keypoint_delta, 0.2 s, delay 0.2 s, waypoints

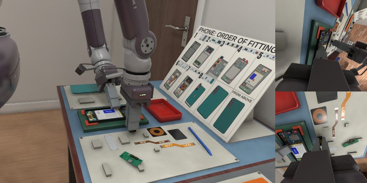R 13 331 568, 0 100 1, 37 1 -93, 9. L -43 334 685, 36 59 -72, 28 -81 -52, 0. Base. Camera 362, 3 38 92, 100 -8 0

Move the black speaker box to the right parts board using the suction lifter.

R498512510511501474504498492 L500501499501501499498507505 B500500500
